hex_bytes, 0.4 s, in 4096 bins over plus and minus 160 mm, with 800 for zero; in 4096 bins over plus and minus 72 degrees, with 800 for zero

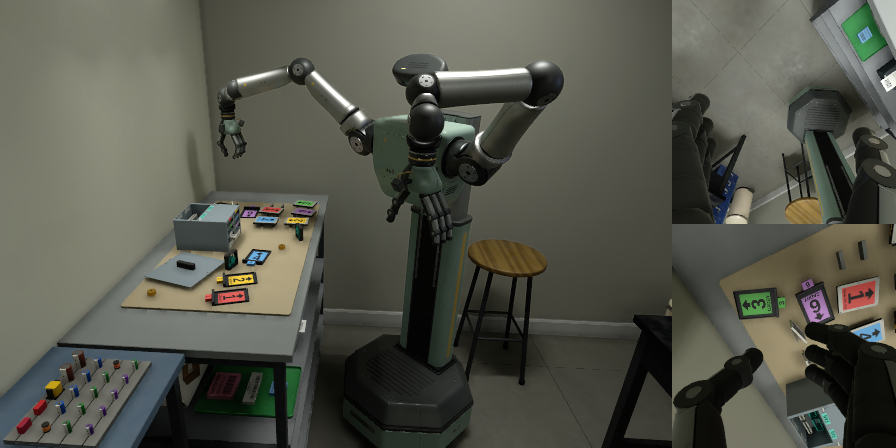R -438 455 1853, 3 100 -1, 93 -3 -37, 39, tips 0 -29 145, 23 28 146, 0 27 146, -23 27 146. L 189 388 926, 0 100 0, -67 0 75, 126, tips 0 76 145, 23 -74 147, 0 -74 147, -23 -74 147. Base. Camera 718, 1 39 92, 100 -2 0

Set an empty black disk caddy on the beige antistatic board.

8017CBD93800800800B0580080080080080080080080080080080080080580A800800800800000800800800800800800800800800800800800800800800
